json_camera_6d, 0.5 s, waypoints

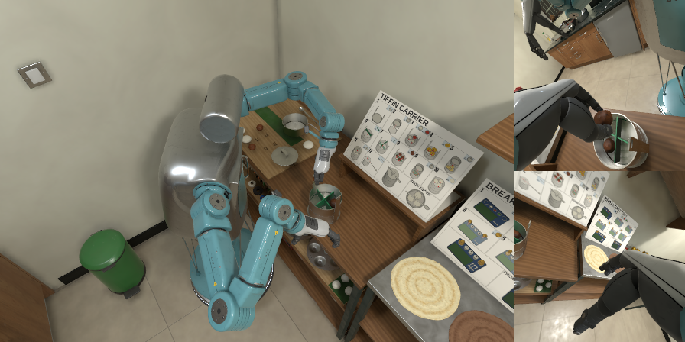R 170 210 987, 9 65 75, 100 -3 -9, 96, tips 15 -12 123, 21 106 124, 4 106 125. L 231 26 1254, 4 60 80, 22 -79 58, 15, tips 14 -26 125, 15 -68 126, 6 -44 66. Base. Camera 1947, -9 -65 -75
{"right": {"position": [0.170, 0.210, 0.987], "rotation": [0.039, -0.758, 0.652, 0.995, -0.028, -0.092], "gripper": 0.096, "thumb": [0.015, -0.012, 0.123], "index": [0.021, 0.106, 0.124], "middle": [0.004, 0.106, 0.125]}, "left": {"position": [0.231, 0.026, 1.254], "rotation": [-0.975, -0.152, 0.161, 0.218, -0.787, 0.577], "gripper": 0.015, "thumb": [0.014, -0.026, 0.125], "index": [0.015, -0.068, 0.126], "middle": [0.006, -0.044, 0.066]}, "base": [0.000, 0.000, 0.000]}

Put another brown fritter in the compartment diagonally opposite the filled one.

{"right": {"position": [0.171, 0.210, 0.986], "rotation": [0.037, -0.758, 0.651, 0.996, -0.028, -0.089], "gripper": 0.096, "thumb": [0.015, -0.012, 0.123], "index": [0.021, 0.106, 0.124], "middle": [0.004, 0.106, 0.125]}, "left": {"position": [0.236, 0.065, 1.300], "rotation": [-0.975, -0.152, 0.160, 0.217, -0.787, 0.577], "gripper": 0.001, "thumb": [0.014, -0.032, 0.123], "index": [0.015, -0.061, 0.124], "middle": [0.006, -0.044, 0.067]}, "base": [0.000, 0.001, 0.000]}
